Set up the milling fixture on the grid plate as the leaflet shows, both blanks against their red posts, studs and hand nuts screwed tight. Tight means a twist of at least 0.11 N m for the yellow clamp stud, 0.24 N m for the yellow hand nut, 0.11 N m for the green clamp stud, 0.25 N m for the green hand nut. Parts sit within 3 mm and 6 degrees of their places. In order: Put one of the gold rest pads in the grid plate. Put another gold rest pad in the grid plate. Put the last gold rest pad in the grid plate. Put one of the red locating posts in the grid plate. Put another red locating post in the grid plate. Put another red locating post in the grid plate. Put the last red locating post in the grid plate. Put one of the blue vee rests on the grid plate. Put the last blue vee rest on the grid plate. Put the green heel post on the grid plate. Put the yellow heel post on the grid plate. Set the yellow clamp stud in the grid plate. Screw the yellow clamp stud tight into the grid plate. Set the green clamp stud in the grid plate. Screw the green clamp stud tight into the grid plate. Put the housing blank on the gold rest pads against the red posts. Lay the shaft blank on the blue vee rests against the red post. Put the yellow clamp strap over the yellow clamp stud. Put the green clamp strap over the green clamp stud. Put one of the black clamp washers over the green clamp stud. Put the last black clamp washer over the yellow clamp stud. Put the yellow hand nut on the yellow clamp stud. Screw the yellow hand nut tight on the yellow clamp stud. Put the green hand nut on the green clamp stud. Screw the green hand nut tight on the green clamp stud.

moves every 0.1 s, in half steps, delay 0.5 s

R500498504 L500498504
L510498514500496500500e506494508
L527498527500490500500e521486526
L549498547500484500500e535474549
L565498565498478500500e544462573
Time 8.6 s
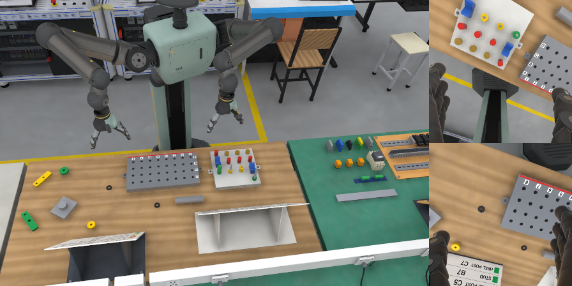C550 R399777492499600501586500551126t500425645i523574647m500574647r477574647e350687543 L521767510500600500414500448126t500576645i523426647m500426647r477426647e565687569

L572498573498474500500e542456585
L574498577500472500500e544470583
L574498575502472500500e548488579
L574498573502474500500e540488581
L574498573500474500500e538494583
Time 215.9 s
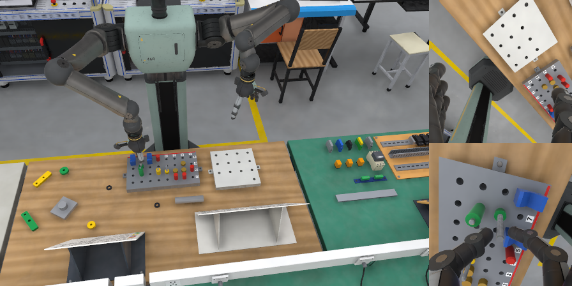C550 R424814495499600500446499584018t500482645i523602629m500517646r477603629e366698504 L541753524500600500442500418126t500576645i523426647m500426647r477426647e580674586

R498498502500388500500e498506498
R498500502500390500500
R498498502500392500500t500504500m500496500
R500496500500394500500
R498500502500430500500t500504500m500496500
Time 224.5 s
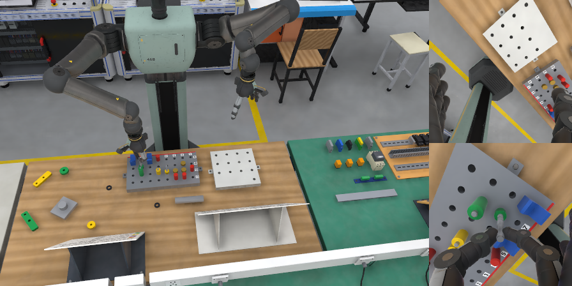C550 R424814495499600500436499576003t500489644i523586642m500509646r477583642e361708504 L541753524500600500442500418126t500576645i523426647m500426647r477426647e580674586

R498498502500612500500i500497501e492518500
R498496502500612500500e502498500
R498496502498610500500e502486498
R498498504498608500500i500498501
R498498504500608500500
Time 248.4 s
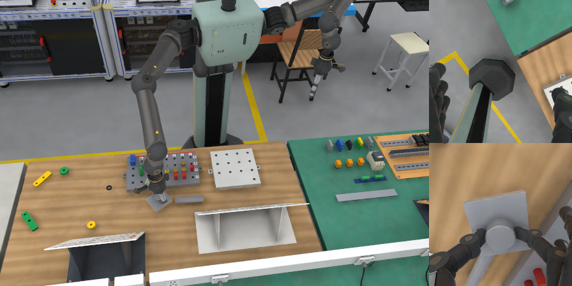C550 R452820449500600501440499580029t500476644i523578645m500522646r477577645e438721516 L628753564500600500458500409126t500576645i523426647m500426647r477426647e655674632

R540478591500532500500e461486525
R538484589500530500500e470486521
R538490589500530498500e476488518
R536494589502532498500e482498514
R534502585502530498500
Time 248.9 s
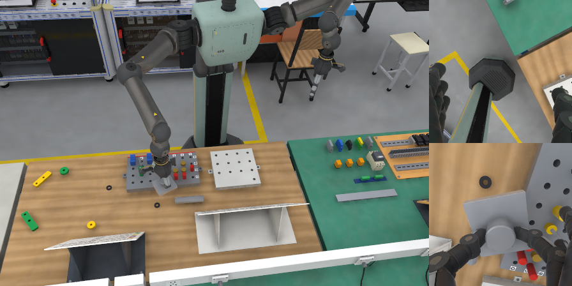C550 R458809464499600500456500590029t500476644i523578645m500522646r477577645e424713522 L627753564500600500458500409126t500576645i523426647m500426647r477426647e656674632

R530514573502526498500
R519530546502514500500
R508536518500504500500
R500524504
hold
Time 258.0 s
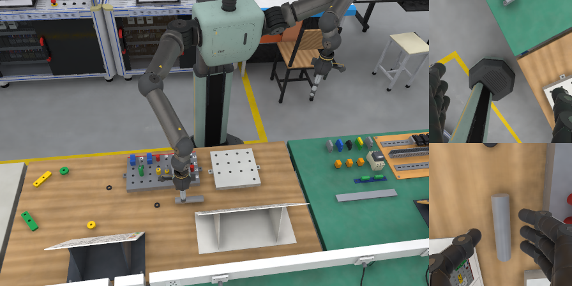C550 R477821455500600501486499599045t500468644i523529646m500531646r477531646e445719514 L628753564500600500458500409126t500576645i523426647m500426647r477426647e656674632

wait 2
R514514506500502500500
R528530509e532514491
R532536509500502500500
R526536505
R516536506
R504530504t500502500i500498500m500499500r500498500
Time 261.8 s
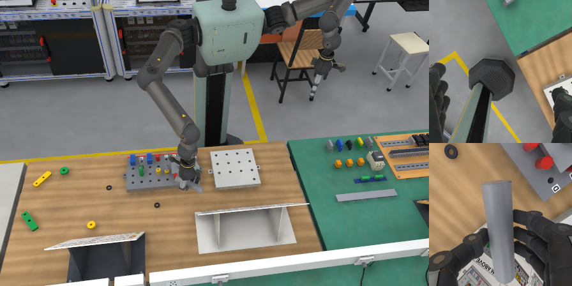C550 R484805456500600500547499588023t500480644i523520646m500520646r477520646e445711514 L628754564500600500458500409126t500576645i523426647m500426647r477426647e656673632

B498500496
B491500484
R498494504 B482502467
B474503452
B469504443
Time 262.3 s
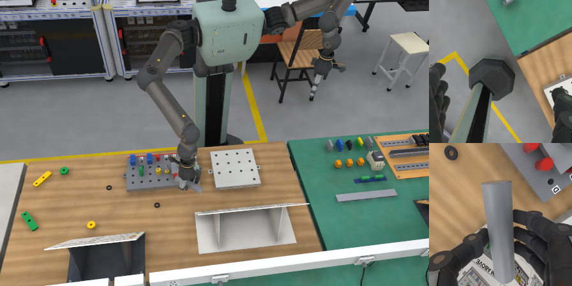C550 R484804456500600500547499588023t500480644i523520646m500520646r477521646e445711514 L628753564500600500458500409126t500576645i523426647m500426647r477426647e655674632

B466504436
B465505435
B467504439
B473504448
B481503461
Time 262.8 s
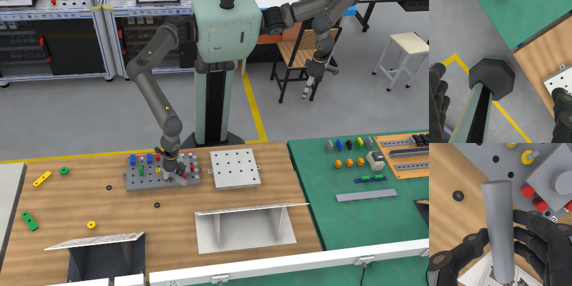C550 R462805469500600501557500582023t500480644i523520646m500520646r477520646e432711528 L618753561500600500448500415126t500576645i523426647m500426647r477426647e654674627

B488501477
hold
hold
hold
hold
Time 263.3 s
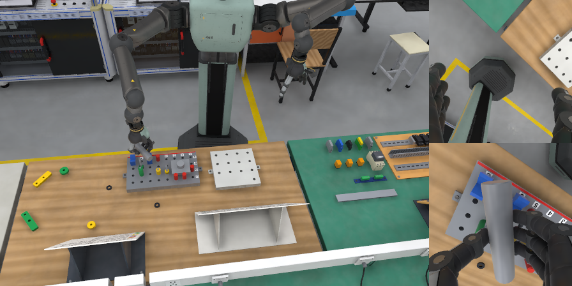C550 R425804503501600500573499568023t500480644i523520646m500520646r477520646e409711567 L596753558500600500431500428126t500576645i523426647m500426647r477426647e646674613

hold
R500486506498512496500
R502486504496524490500e490496508
R500490502494536484500e476498518
R500494502494544480500e468508525
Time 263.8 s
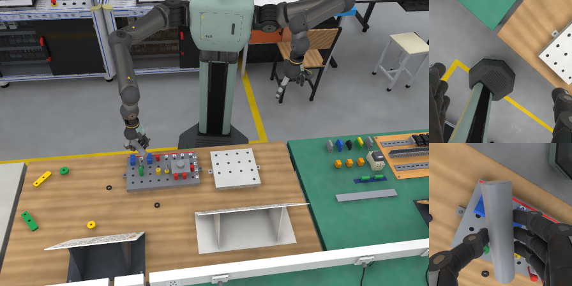C550 R422805506500600501575499566023t500480644i523520646m500520646r477520646e406711575 L594754557500600501429500430126t500576645i523426647m500426647r477426647e644674611

R498496504494548480500
R500496506492550480500
R500496504492550478500
R500496504492548478500
R500498504492550480500
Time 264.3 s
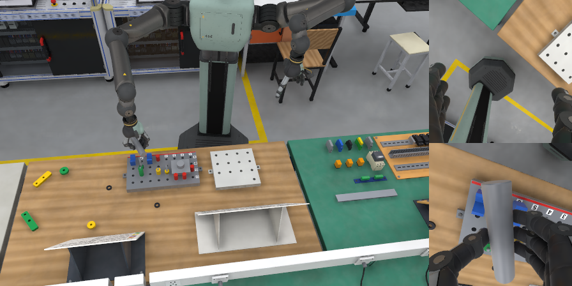C550 R422804507508600496587494549023t500480644i523520646m500520646r477520646e402711578 L594753558500600500429500430126t500576645i523426647m500426647r477426647e644674611

R502498506492550478500 L502500502
R502498506492550478500
R502498504492550478500
R502498504492548480500
R502498506494548480500
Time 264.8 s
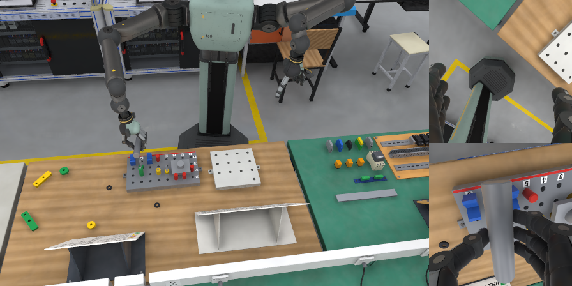C550 R422805507522596482597478506023t500480644i523520646m500520646r477520646e390717588 L594753558500600500429500430126t500576645i523426647m500426647r477426647e644674611

R504498506494550478500
R504498506492550478500
R502498506492550480500
R502498506492548480500
R504498504492548478500
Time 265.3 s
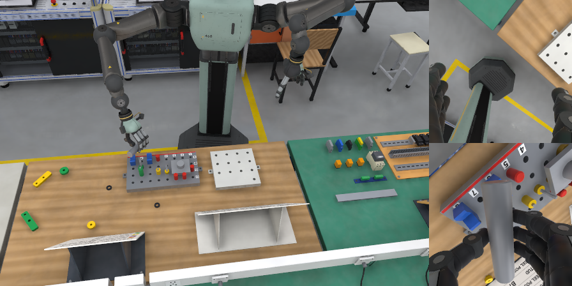C550 R423806507527589463584459464023t500480644i523520646m500520646r477520646e382723601 L594753558500600500429500430126t500576645i523426647m500426647r477426647e644674611

R504500504492548480500
R504500506492550480500e496508512
R504502506492546480500
R504512504494532486500
R504526504498516494500
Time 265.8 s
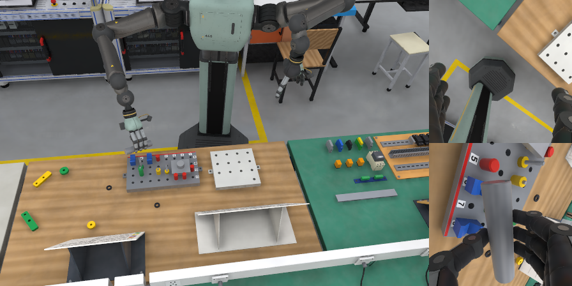C550 R423807507522581445550442435022t500480644i523520646m500520646r477520646e377727611 L594753558500600500429500430126t500576645i523426647m500426647r477426647e644674611

R504538504500506498500
R502542504
R500526504
hold
hold
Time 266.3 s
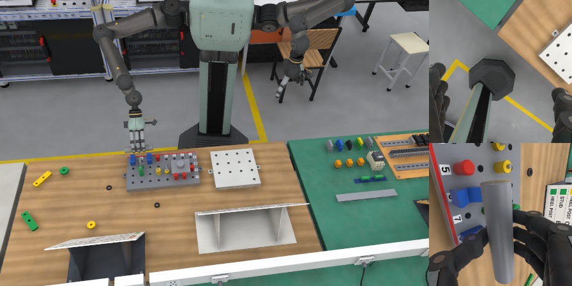C550 R424811507511574434513433427022t500480644i523519646m500520646r477520646e376730614 L594753558500600500429500430126t500576645i523426647m500426647r477426647e644674611

hold
hold
hold
R502494502
R504492502
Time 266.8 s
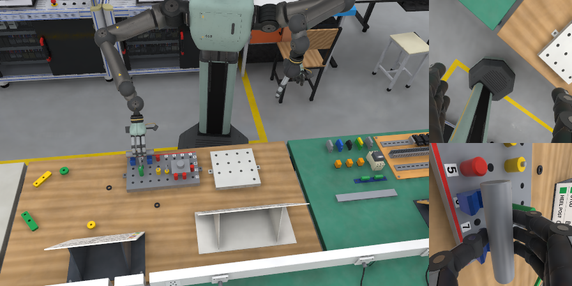C550 R424818507511574434511433427022t500480644i523519646m500520646r477520646e377734613 L594753557500600500429500430126t500576645i523426647m500426647r477426647e644674611

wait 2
Rt500522490i500488495r500487495
hold
R502498502
R502502502
R500504502
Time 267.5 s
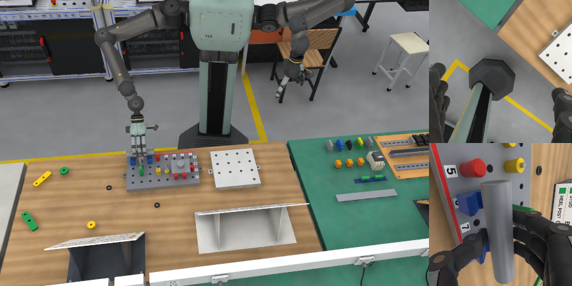C550 R424818506510574434511433427022t500480644i523519646m500520646r477520646e377734613 L594753557500600500429500430126t500576645i523426647m500426647r477426647e644674611

R500504502498500502500
R500504502
R502506502
R502506502e506500488
R502506502
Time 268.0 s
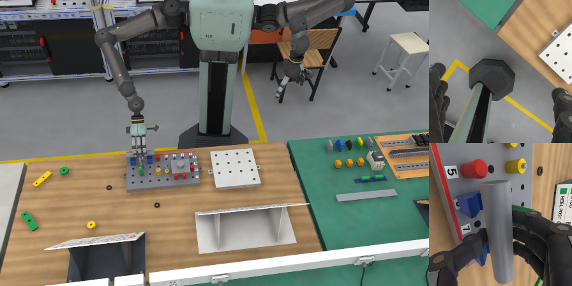C550 R425819506511574434511433426022t500479644i523519645m500519646r477519646e378734612 L594753557500600500429500430126t500576645i523426647m500426647r477426647e644674611

R500504502
R502506504
R502502504
R504496504
R506496504
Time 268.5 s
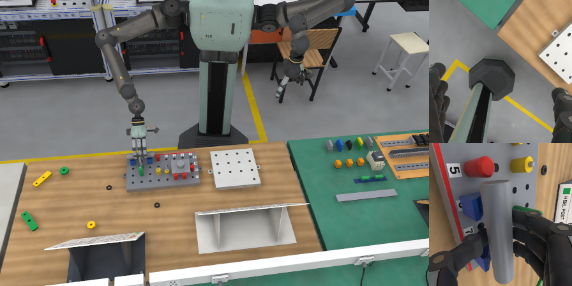C550 R424822506510574433512433427022t500479644i523519645m500519646r477519646e378735611 L594753558500600500429500430126t500576645i523426647m500426647r477426647e644674611

R506496504
R504496504
R502498504
hold
hold
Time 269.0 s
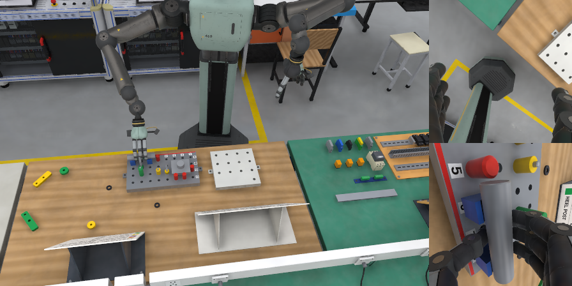C550 R425824506510574433512433427022t500479644i523519645m500519646r477519646e379736611 L594753557500600500429500430126t500576645i523426647m500426647r477426647e644674611

R500494504
hold
hold
hold
hold
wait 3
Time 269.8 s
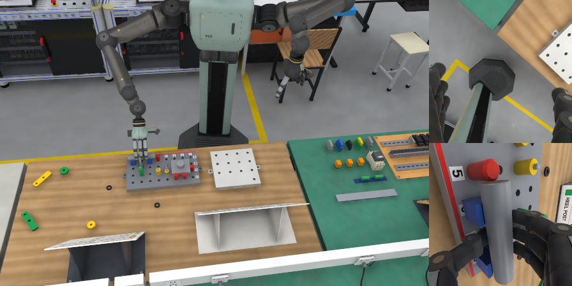C550 R425824506510574433512433427022t500479644i523519645m500519646r477519645e379736610 L594754557500600500429500430126t500576645i523426647m500426647r477426647e644674611

R502498502t500516494i500492498m500492498r500491497
R502500502t500505498i500498499m500498499r500497499
R502500504t500499500i500501500m500501500r500501500
hold
Rt500499500i500501500m500501500r500501500
hold
Rt500497500i500503500m500503500r500503500
R500500502t500496500i500504500m500504500r500504500
Rt500497500i500503500m500503500
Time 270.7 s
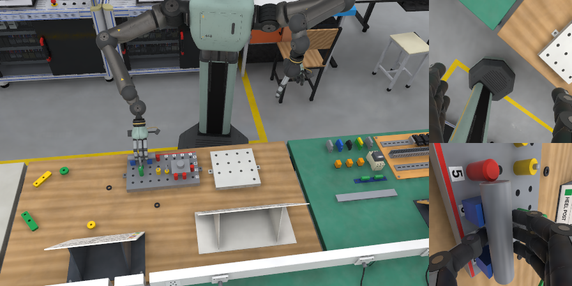C550 R425824506510574433512432427025t500478644i523520646m500521646r477521646e379736610 L594753558500600500429500430126t500576645i523426647m500426647r477426647e644674611

Rt500497500i500502500m500502500
Ri500502500m500502500r500502500
hold
Rt500499501i500502501r500501501
hold
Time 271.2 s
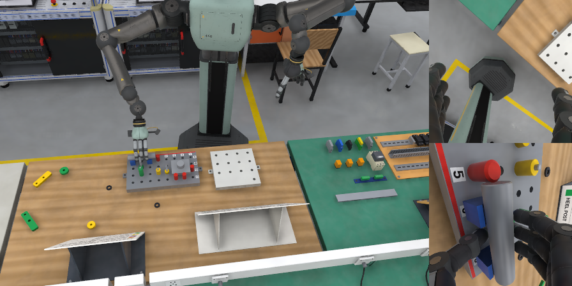C550 R426825506510574433512433427032t500475644i523524646m500524646r477524646e379736610 L594753558500600500429500430126t500576645i523426647m500426647r477426647e644674611

R500494506
R498482518t500499500
R497466526
R496450520m500501501
R498444512502500502500
R500456508508494504500
R500472506516486508500t500499500i500501500m500501500r500501500
R498482506528476513500
